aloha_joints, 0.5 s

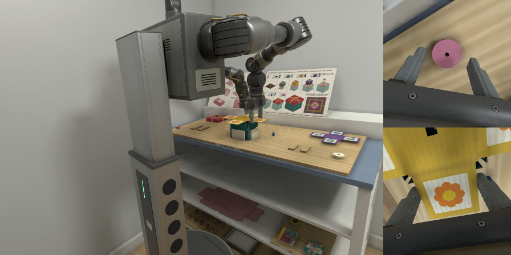R joints 95 6 -117 97 -63 2 84, 484 -65 129, 0 0 -100, 99 12 0, 84. L joints 86 5 -129 49 -42 17 -69, 700 141 70, 20 -14 -97, -57 -82 0, 64. Torso joints 812. Base. Camera -465 -725 416, 59 76 -27, 78 -62 -8
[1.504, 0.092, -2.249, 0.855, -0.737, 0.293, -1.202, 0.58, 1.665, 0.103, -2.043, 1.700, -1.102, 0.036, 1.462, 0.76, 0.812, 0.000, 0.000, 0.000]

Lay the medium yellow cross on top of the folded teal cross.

[1.505, 0.092, -2.248, 0.856, -0.737, 0.292, -1.202, 0.58, 1.659, 0.103, -2.046, 1.700, -1.099, 0.028, 1.462, 0.85, 0.812, 0.000, 0.000, 0.000]
